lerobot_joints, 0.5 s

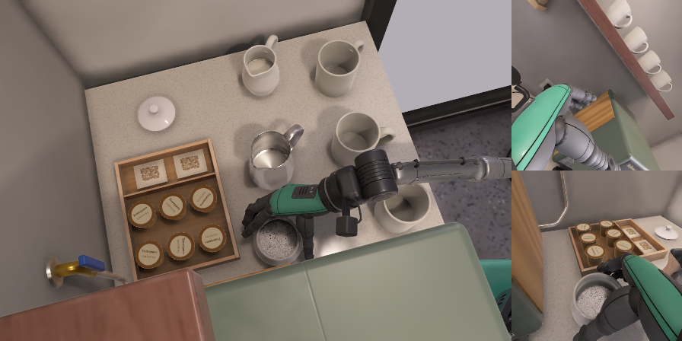R joints 7 29 25 96 29 -62 43, 524 -505 53, 46 32 -83, 61 -79 3, 96, tips 15 -12 123, 21 105 124, 4 106 125, -13 106 122, -28 104 103. L joints 46 22 4 122 -112 75 -96, 468 115 488, 11 -99 -2, -99 -11 1, 96, tips 15 12 123, 21 -106 124, 4 -106 125, -13 -107 122, -28 -104 102. Torso joints 337. Camera 598 -382 889, -12 -29 -95, -86 51 -5
{"right_j1.pos": 7.4, "right_j2.pos": 28.8, "right_j3.pos": 25.3, "right_j4.pos": 96.3, "right_j5.pos": 28.7, "right_j6.pos": -62.1, "right_j7.pos": 43.3, "right_grip.pos": 100, "right_thumb_x.pos": 15.0, "right_thumb_y.pos": -11.6, "right_thumb_z.pos": 123.2, "right_index_x.pos": 21.1, "right_index_y.pos": 105.3, "right_index_z.pos": 124.4, "right_middle_x.pos": 3.9, "right_middle_y.pos": 105.7, "right_middle_z.pos": 125.3, "right_ring_x.pos": -12.5, "right_ring_y.pos": 105.9, "right_ring_z.pos": 121.7, "right_little_x.pos": -28.1, "right_little_y.pos": 103.8, "right_little_z.pos": 102.6, "left_j1.pos": 45.6, "left_j2.pos": 22.4, "left_j3.pos": 4.3, "left_j4.pos": 122.0, "left_j5.pos": -112.4, "left_j6.pos": 74.8, "left_j7.pos": -96.0, "left_grip.pos": 100, "left_thumb_x.pos": 15.0, "left_thumb_y.pos": 11.9, "left_thumb_z.pos": 123.1, "left_index_x.pos": 21.1, "left_index_y.pos": -105.6, "left_index_z.pos": 124.2, "left_middle_x.pos": 4.0, "left_middle_y.pos": -106.2, "left_middle_z.pos": 125.3, "left_ring_x.pos": -12.6, "left_ring_y.pos": -106.9, "left_ring_z.pos": 121.5, "left_little_x.pos": -28.1, "left_little_y.pos": -104.4, "left_little_z.pos": 102.2, "t1.pos": 336.8}

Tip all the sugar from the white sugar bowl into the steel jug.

{"right_j1.pos": 6.9, "right_j2.pos": 27.8, "right_j3.pos": 24.8, "right_j4.pos": 94.9, "right_j5.pos": 28.0, "right_j6.pos": -59.8, "right_j7.pos": 42.8, "right_grip.pos": 86, "right_thumb_x.pos": 15.2, "right_thumb_y.pos": -1.9, "right_thumb_z.pos": 124.1, "right_index_x.pos": 21.0, "right_index_y.pos": 94.5, "right_index_z.pos": 125.3, "right_middle_x.pos": 4.0, "right_middle_y.pos": 95.6, "right_middle_z.pos": 125.3, "right_ring_x.pos": -12.5, "right_ring_y.pos": 95.7, "right_ring_z.pos": 121.6, "right_little_x.pos": -28.1, "right_little_y.pos": 97.5, "right_little_z.pos": 105.9, "left_j1.pos": 45.5, "left_j2.pos": 22.4, "left_j3.pos": 4.3, "left_j4.pos": 122.0, "left_j5.pos": -112.4, "left_j6.pos": 74.8, "left_j7.pos": -96.0, "left_grip.pos": 100, "left_thumb_x.pos": 15.0, "left_thumb_y.pos": 11.9, "left_thumb_z.pos": 123.1, "left_index_x.pos": 21.1, "left_index_y.pos": -105.6, "left_index_z.pos": 124.2, "left_middle_x.pos": 4.0, "left_middle_y.pos": -106.2, "left_middle_z.pos": 125.3, "left_ring_x.pos": -12.6, "left_ring_y.pos": -106.9, "left_ring_z.pos": 121.5, "left_little_x.pos": -28.1, "left_little_y.pos": -104.4, "left_little_z.pos": 102.2, "t1.pos": 336.8}
